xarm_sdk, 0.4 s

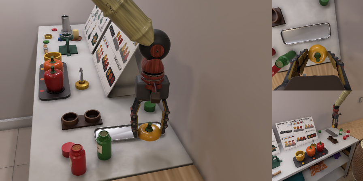R 692 -83 85, 1 0 -100, 99 -13 1, 74. Camera 478 -724 630, 22 83 -52, 97 -23 4
arm.set_servo_cartesian([692.2, -82.9, 84.9, 179.5, 0.0, 82.5])
arm.set_gripper_position(475)

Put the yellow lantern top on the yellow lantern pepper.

arm.set_servo_cartesian([663.5, 7.2, 114.7, 179.6, 0.1, 82.0])
arm.set_gripper_position(446)
